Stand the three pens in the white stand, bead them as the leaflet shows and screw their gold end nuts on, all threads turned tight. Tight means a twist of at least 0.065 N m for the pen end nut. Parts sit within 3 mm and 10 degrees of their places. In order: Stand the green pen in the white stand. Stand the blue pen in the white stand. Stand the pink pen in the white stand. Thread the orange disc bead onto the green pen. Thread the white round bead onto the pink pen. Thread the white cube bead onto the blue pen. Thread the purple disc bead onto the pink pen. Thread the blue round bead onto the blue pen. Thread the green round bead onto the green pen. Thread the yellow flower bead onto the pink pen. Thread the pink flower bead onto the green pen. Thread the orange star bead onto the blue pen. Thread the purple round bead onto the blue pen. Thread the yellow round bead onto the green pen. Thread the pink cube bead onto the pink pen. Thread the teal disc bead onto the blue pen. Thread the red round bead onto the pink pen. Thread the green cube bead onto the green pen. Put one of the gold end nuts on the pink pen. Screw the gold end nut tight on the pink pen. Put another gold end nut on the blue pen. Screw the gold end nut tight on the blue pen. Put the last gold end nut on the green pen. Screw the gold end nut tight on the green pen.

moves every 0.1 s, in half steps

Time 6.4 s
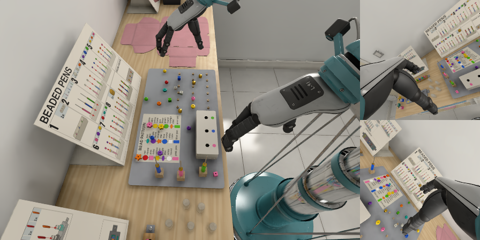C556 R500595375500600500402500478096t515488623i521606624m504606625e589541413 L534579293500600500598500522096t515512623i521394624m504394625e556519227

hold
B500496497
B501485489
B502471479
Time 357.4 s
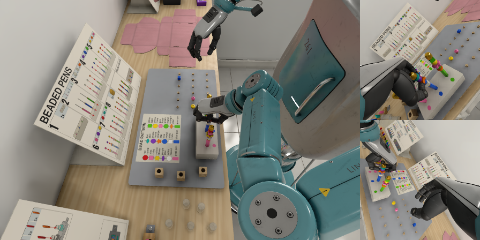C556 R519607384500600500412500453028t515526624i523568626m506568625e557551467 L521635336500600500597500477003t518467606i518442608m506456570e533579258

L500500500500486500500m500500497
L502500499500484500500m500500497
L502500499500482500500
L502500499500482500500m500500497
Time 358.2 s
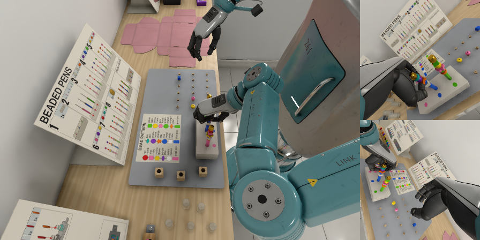C556 R519607384500600500412500453028t515526624i523568626m506568625e557551467 L521634336500600501600500501003t517466606i518442608m507456564e533584264

L502500499500482500500m500499499
L503500501500482500500e498506519
L503500501498482501500
L503500501498482501500
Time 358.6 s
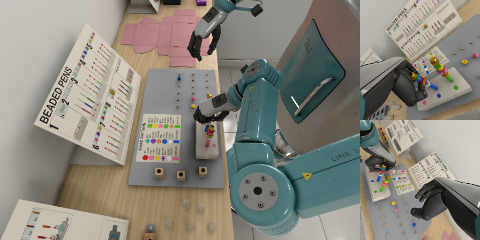C556 R518607384500600500412500453028t515526624i523568626m506568625e557550467 L521634336500600501599500513003t516466606i518442608m507455563e533586267

L502500499500482500500
L502500499500484500500
L503502501500488500500
L501502502500492500500t501498499i500503499
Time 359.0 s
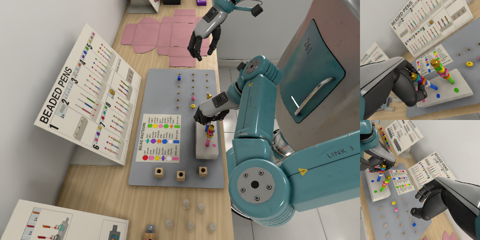C556 R519607384500600500412500453028t515526624i523568626m506568625e557550467 L522634336500600500597500525003t516466606i518442608m506455563e533588270

L500500500t500500501i500501500
Lt500501500i500499500
Lt501502500i500499500
Lt501503499i500498499
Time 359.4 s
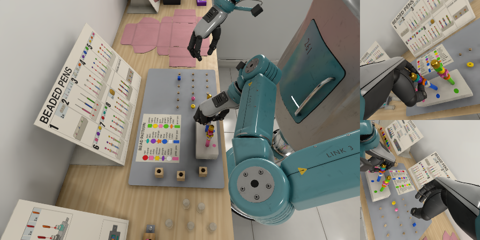C556 R519607384500600500412500453028t515526624i523568626m506568625e557550467 L522634336500600500596500526005t515467606i518440609m506455563e533588271

Lt501504500i500497499
Lt501509500i499490499m500501504
Lt501510501i498489499m500501506
Lt501506500i499493499m500500506
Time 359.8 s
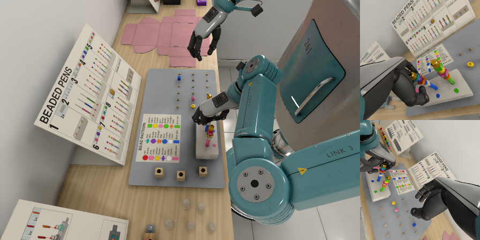C556 R519607384500600500412500453028t515526624i523568626m506568625e557550467 L522635336500600500596500527018t516476606i517431608m507456566e533588271

Lt501500500i500499500m500500506
Lm500500506
hold
hold
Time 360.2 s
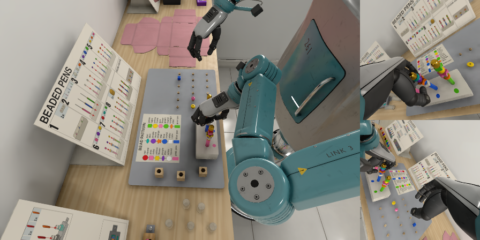C556 R519607384500600500412500453028t515526624i523568626m506568625e557550467 L522635336500600500596500527018t517476606i517430607m506456573e533588271

R499502507 L500488500e492486502
R496506520 L500474500e484474504
R494512537 L500452500e477458507
R494516550 L501436502e469438509
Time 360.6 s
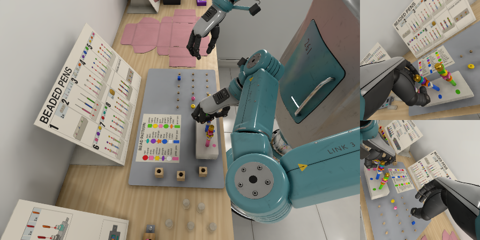C556 R518608388500600500412500453028t515526624i523568626m506568625e561551470 L522629336500600500596500526018t517476606i517430607m506456574e530583271

R493518557 L501436502500504500500e468428507
R495516556 L501446506499512498500e475432504
R497512542 L503456519499522498500e479436508
R499508525 L503466532500530500500e483436515
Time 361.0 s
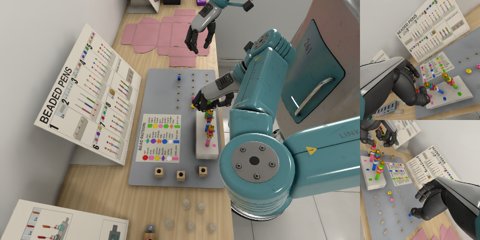C556 R517611399500600500412500453028t515526624i523568626m506568625e572552475 L522617338500600500598500518018t517476606i517430607m506456574e525569273

R499504512 L502484544500534500500e486446521
L498500550500534500500e490458525
R498500501 L497516547500532500500e495482516
L498522537500528500500e498496510
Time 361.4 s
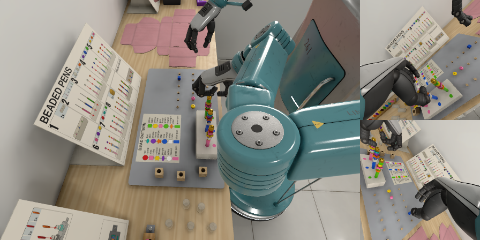C556 R517612401500600500412500453028t515526624i523568626m506568625e573552476 L522616346500600500600500497018t517476606i517430607m506456574e522560277

L498520523502522499500
L498514514502514499500
hold
L501502502
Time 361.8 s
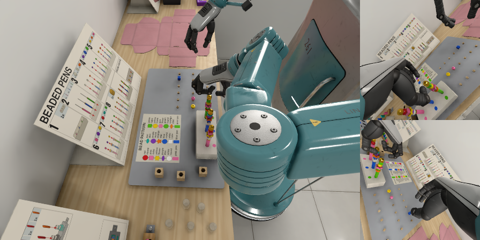C556 R516612401500600500412500453028t515526624i523568626m506568625e573552476 L522620351500600500599500483018t517476606i517430607m506456574e522561278

L500500500500500500500
L500500500
hold
L500506500
L500516500
L500528500
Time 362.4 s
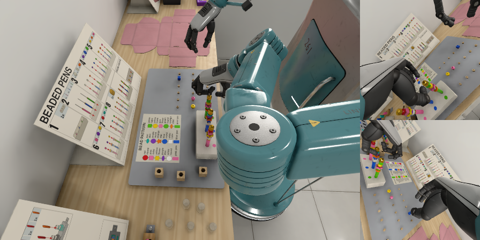C556 R517612401500600500412500453028t515526624i523568626m506568625e573552476 L522621351500600500598500483018t517476606i517430607m506456574e523562278

L500540500
L500546500
L500550500
L500544500e504520504
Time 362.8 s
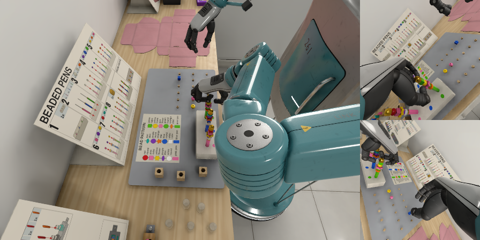C556 R517612401500600500412500453028t515526624i523568626m506568625e573552476 L522630351500600500598500483018t517476606i517430607m506456574e524568278

L500534500
L500520500
L502510499
hold
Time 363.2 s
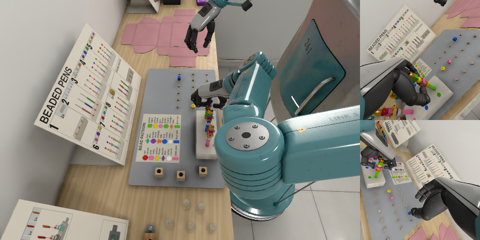C556 R517612401500600500412500453028t515526624i523568626m506568625e573552476 L522635351500600500598500483018t517476606i517430607m506456574e524570279

hold
hold
hold
Lt500496500i500505500
hold
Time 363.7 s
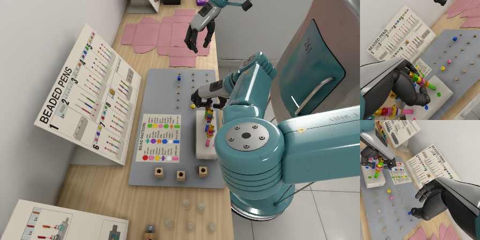C556 R517612401500600500412500453028t515526624i523568626m506568625e573552476 L522636351500600500598500483017t517475606i517431608m506456574e524570279

Li500505500
Lt501498500i501505500
Lt501498500i501505500
Lt501498500i501505500
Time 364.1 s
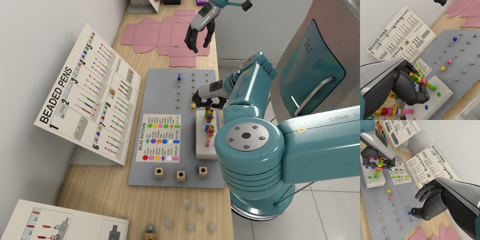C556 R517612401500600500412500453028t515526624i523568626m506568625e573552476 L522636351500600500598500483010t517472606i518437608m507456574e524570279

Lt500497500i500505500
Lt500500499i500501500
Lt500498498i500502498m500500499
Lt500497498i501503498m500500497
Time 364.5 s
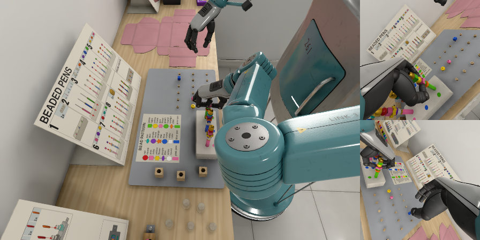C556 R517612401500600500412500453028t515526624i523568626m506568625e573552476 L522636351500600500598500483008t518471606i518440608m507456574e524570279

L500500500500498500500t500496499i501504498
L500500500500494500500m500500497
L500500500500490500500t500497499i500505498m500500497
L500500500500486500500m500500497
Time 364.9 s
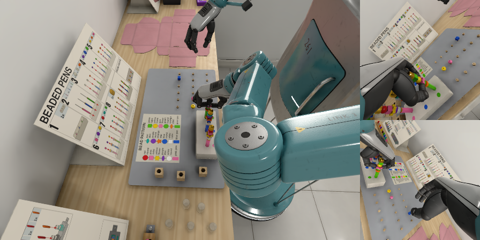C556 R517612401500600500412500453028t515526624i523568626m506568625e573552476 L522636351500600500599500488006t518469606i518440608m507456570e524571279

L500500500500482500500i501505498m500500497
L500500500500482500500m500500497
L500500500500482500500m500500497
L500500500500482500500
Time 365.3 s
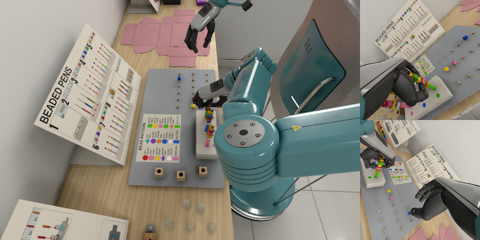C556 R517612401500600500412500453028t515526624i523568626m506568625e573552476 L522636351500600501600500501006t518468606i519440608m507456566e525573282

L500500500500482500500m500500497
L500500500498482501500e501504520
L500500500498482501500m500499498
L500500500500482500500m500499498
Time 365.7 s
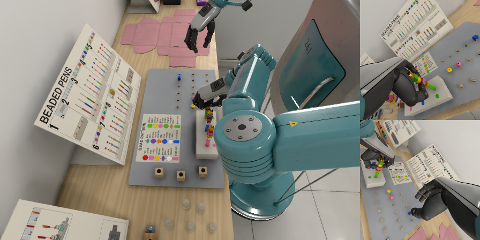C556 R517612401500600500412500453028t515526624i523568626m506568625e573552476 L522636351500600500599500514006t517468606i519440608m506455564e525575285

L500500500500482500500t501497498i501506498
L500500500500482500500t501496498
L500500500500482500500
L500500500500486500500i500506497
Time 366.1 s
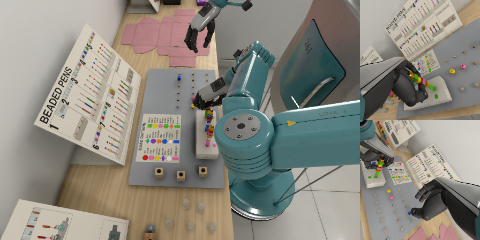C556 R517612401500600500412500453028t515526624i523568626m506568625e573552476 L522636351500600501596500527006t517468606i519440608m506455563e526577288

L500500500498492501500t501498499i500503499
L500500500498496501500t501500500i500501500
Lt500501500i500499500
Lt500502500i500498500
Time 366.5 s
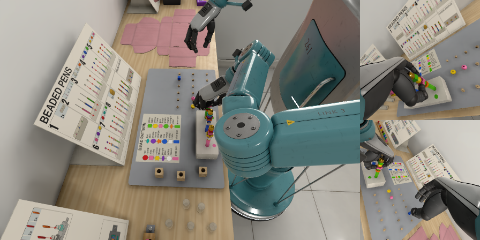C556 R517612401500600500412500453028t515526624i523568626m506568625e573552476 L522636351500600500596500529007t516469607i519439608m506455563e527578289

Lt500503500i500498500
Lt501503500i500497500
Lt500508500i499491499m500502503
Li498493499m500501505
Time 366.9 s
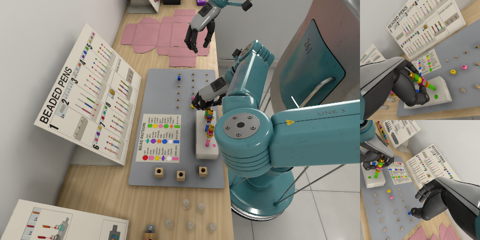C556 R517612401500600500412500453028t515526624i523568626m506568625e573552476 L522636351500600500596500529017t516475607i518432608m506456564e527578289

Lt500503500m500501509
Li499499500m500500508
Lm500500506
hold
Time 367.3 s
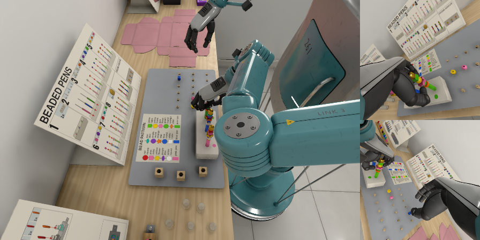C556 R517612401500600500412500453028t515526624i523568626m506568625e573552476 L522636351500600500596500529019t517477607i517430607m506456573e527578289

hold
L500486500
L500468500e492478502
L498444501e482450505
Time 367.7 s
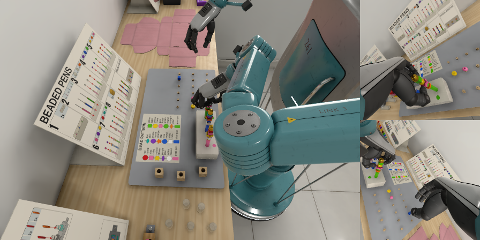C556 R517612401500600500412500453028t515526624i523568626m506568625e573552476 L522631351500600500596500529019t517477607i517430607m506456574e526576289

L498424501499502498500t500503499i500497500e478422505
L494412501499512498500t499508501i499492501e477392498
L490412498500524500500t498513508i498487509e483376484
L479418481500532500500e492396448
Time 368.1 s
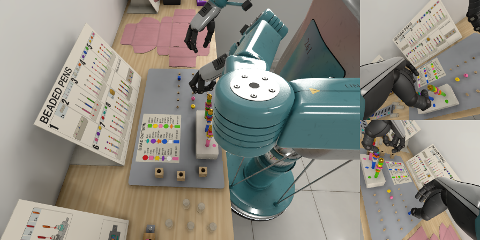C556 R516612401500600500412500453028t515526624i523568626m506568625e573552476 L520613351499600500598501517033t515486611i515419613m506456574e522555288

L471426461499536498500i499494506e502426414
L467442438499540498500t500503502e513450384
L469458424500540500500t499501501e526470368
L475476414500540500500t500501501e540498357
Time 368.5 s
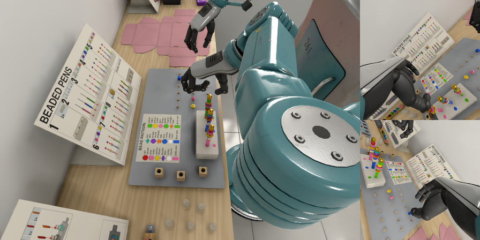C556 R517612401500600500412500453028t515526624i523568626m506568625e573552476 L514602337500600500599500489040t514490615i515416616m506456574e524543266

L481490409500538500500e555510360
L491504406500538500500e571508366
L501514408500540500500
L511522414500538500500
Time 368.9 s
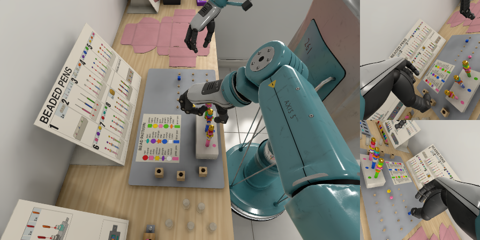C556 R517612401500600500412500453028t515526624i523568626m506568625e573552476 L512603318500600500592500461040t515491616i515416616m506456574e539545237

L514524426500532500500
L513520446499524498500
L509514469499514498500
L504508487500506500500
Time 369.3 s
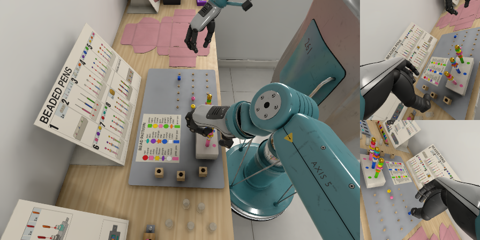C556 R517612401500600500412500453028t515526624i523568626m506568625e573552476 L515606308500600500585500448040t515491616i515416616m506456574e553548224

L502502495500502500500
hold
L500500500
hold
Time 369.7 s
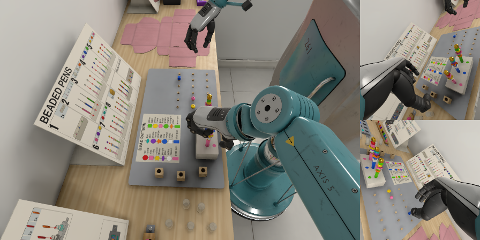C556 R517612401500600500412500453028t515526624i523568626m506568625e573552476 L515607307500600500585500447040t515491616i515416616m506456574e554548223

hold
hold
hold
hold
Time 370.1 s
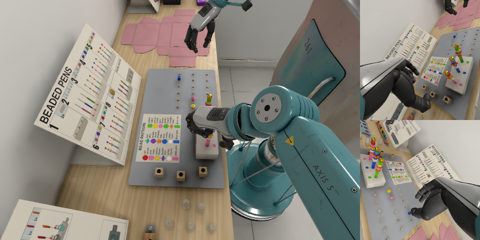C556 R517612401500600500412500453028t515526624i523568626m506568625e573552476 L515607307500600500585500447040t515491616i515416616m506456574e554548223

hold
hold
hold
hold
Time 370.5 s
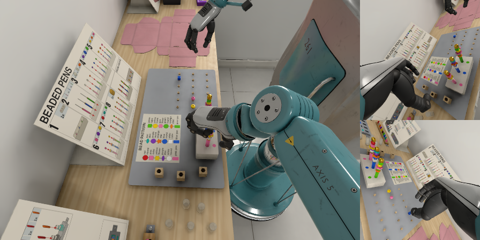C556 R517612401500600500412500453028t515526624i523568626m506568625e573552476 L515607307500600500585500447040t515491616i515416616m506456574e554548223

done
